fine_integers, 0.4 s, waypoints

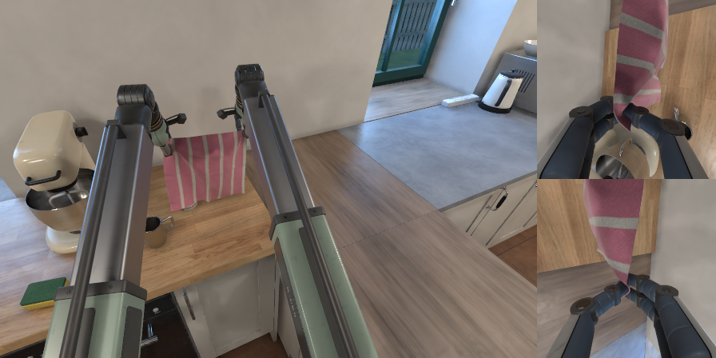R 799 -282 301, 49 -7 -87, 87 2 49, 0, tips 0 -6 146, 12 4 148, -12 4 148. L 799 -42 304, 54 -15 -83, -84 -4 -54, 0, tips 0 4 143, 12 -6 145, -12 -6 145. Camera 39 -35 745, 71 -31 -63, -40 -92 0
79867,-28248,30076,19059,19040,4323,0,0,-587,14624,1151,393,14757,-1152,407,14779,79927,-4187,30391,-19484,19502,-7372,0,0,367,14318,1151,-571,14503,-1152,-593,14532

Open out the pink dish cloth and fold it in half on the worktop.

79849,-28242,30076,19056,19032,4334,0,0,986,13826,1151,-903,14120,-1151,-983,14124,79914,-4207,30381,-19487,19499,-7375,0,0,-181,13997,1151,77,14197,-1151,128,14217
